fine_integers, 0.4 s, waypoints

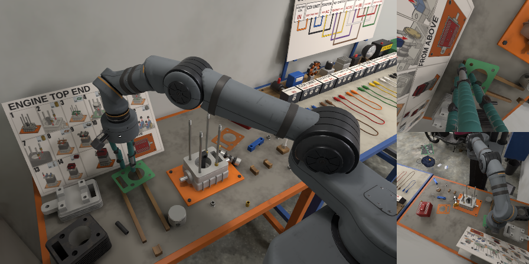R 645 279 50, 1 0 -100, -34 -94 0, 29. Base. Camera 35 383 684, 65 -39 -65, -50 -86 2
64534,27900,4976,-30931,5434,-132,2872,0,0,0

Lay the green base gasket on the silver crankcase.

63114,25332,13790,-31330,-2423,32,43,-1,-12,-4
